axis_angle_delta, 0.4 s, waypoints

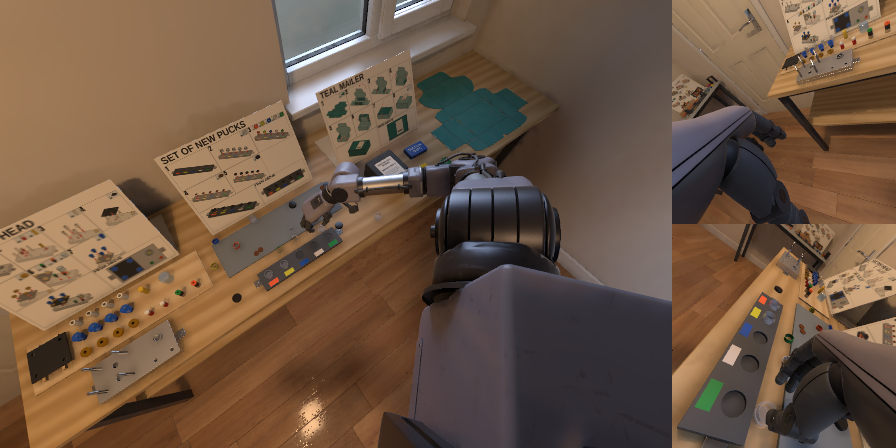R 336 -435 47, 0 0 -100, 78 63 0, 29, tips 15 25 124, 23 70 125, 5 69 126, -11 40 66, -27 38 59. L 320 309 187, 0 0 -100, -100 0 0, 96, tips 15 12 123, 26 -105 124, 5 -106 125, -16 -106 122, -40 -102 103. Base. Camera 176 -61 865, 11 -43 -89, -97 -25 0

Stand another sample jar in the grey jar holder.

right position: -0.7 -1.4 -0.3; rotation: 0.25 0.14 0.96 0.5; gripper: 2.9; thumb: -0.1 0.0 0.0; index: 0.0 0.0 0.0; ring: 0.0 0.0 0.0; little: 0.0 0.0 -0.1
left position: 0.0 0.1 0.0; rotation: 0.96 -0.08 0.26 0.2; thumb: 0.0 0.0 0.0
base: 0.0 0.0 0.0
